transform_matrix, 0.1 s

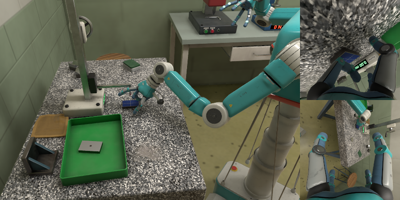R 380 -47 326, 29 72 -63, 94 -11 32, 126, tips 0 -73 123, 72 0 123, 0 72 123, -72 0 123. L 577 475 22, 46 41 -79, -68 73 -2, 101, tips 0 64 122, -17 0 79, 0 -51 123, -82 0 117. Camera -41 1139 696, 50 -63 -59, -79 -62 -1
right matrix: -0.160 0.943 0.293 0.380 0.682 -0.109 0.723 -0.047 0.713 0.315 -0.626 0.326; gripper: 0.126; thumb: 0.000 -0.073 0.123; index: 0.072 0.000 0.123; middle: 0.000 0.072 0.123; ring: -0.072 0.000 0.123
left matrix: -0.567 -0.685 0.457 0.577 -0.549 0.729 0.410 0.475 -0.614 -0.018 -0.789 0.022; gripper: 0.101; thumb: 0.000 0.064 0.122; index: -0.017 0.000 0.079; middle: 0.000 -0.051 0.123; ring: -0.082 0.000 0.117

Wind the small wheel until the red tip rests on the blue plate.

right matrix: -0.161 0.942 0.293 0.380 0.682 -0.109 0.723 -0.048 0.713 0.317 -0.625 0.326
left matrix: -0.568 -0.672 0.476 0.557 -0.524 0.741 0.420 0.457 -0.635 -0.011 -0.773 0.054; gripper: 0.097; thumb: 0.000 0.058 0.123; ring: -0.091 0.000 0.111
